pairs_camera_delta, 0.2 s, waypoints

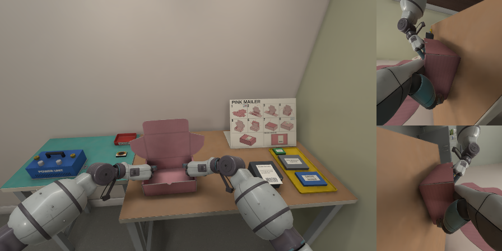R 26 218 866, -15 16 98, -99 0 -15, 3, tips 16 48 151, 31 71 154, 6 73 154. L -203 229 856, 6 15 99, -100 6 5, 5, tips 19 -41 153, 30 -66 154, 6 -67 154. Base. Head 9 32. Camera 686, 0 -85 -53

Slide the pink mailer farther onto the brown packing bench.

R: position x=-1 y=+0 z=+7 rotation rx=+1.0 ry=+0.0 rz=+0.0 grip=-3 thumb thumb_x=+8 thumb_y=+23 thumb_z=-9 index index_x=-2 index_y=-15 index_z=-6 middle middle_x=+0 middle_y=-8 middle_z=-4 | L: position x=+0 y=+1 z=+10 rotation rx=+0.1 ry=+0.4 rz=+0.2 grip=-5 thumb thumb_x=+2 thumb_y=-9 thumb_z=-2 index index_x=+0 index_y=+6 index_z=-2 middle middle_x=+0 middle_y=+2 middle_z=-1 | base forward=+0 left=+0 turn_left=+0.0
